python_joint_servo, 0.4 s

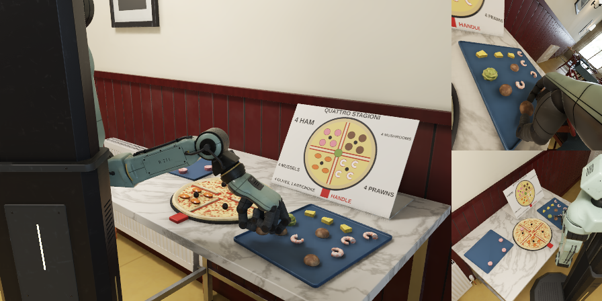R joints 101 -1 112 -5 -74 8, -15 -479 893, 0 0 -100, -33 -94 0, 17, tips 22 31 129, 23 80 130, 8 54 76, -13 51 68. Torso joints 730. Base. Camera -917 -423 1390, 96 4 -29, 3 -100 -1
arm.servo_j([1.771, -0.017, 1.950, -0.086, -1.293, 0.131])
arm.gripper.move(0.017)
arm.move_thumb(0.022, 0.031, 0.129)
arm.move_index(0.023, 0.080, 0.130)
arm.move_middle(0.008, 0.054, 0.076)
arm.move_ring(-0.013, 0.051, 0.068)
torso.move(0.730)
base.move(0.000, 0.000, 0.000)

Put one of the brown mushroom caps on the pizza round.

arm.servo_j([1.589, -0.046, 2.018, -0.246, -1.371, 0.379])
arm.gripper.move(0.002)
arm.move_thumb(0.023, 0.037, 0.127)
arm.move_index(0.024, 0.075, 0.128)
arm.move_ring(-0.013, 0.050, 0.068)
